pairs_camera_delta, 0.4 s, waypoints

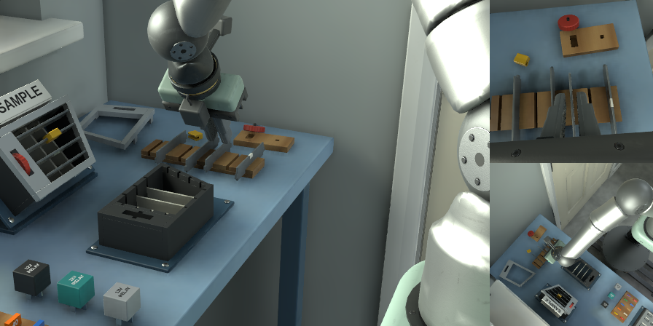R -39 -45 1168, 20 54 82, 93 17 -34, 13. Base. Camera 487, 2 -91 -41

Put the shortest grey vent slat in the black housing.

position x=-1 y=+17 z=+8 rotation rx=+0.1 ry=+0.0 rz=+0.0 | base forward=+0 left=+0 turn_left=+0.0
